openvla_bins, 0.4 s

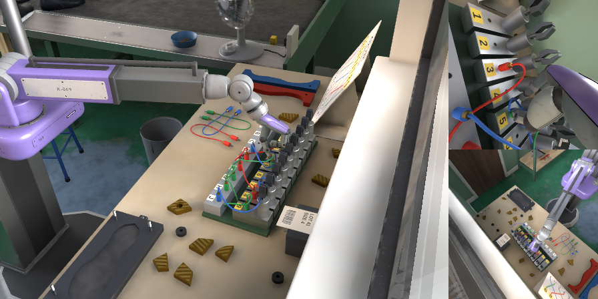R 154 14 1415, -1 96 26, 100 -1 9, 4, tips 15 31 122, 15 64 123, 6 36 87, -9 31 78, -19 32 70. Base. Camera 962, -4 -79 -61

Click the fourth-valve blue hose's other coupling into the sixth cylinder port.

127 132 129 128 128 128 16 128 128 128 128 128 128 128 128 129 128 128 128 128 128 128 128 128 128
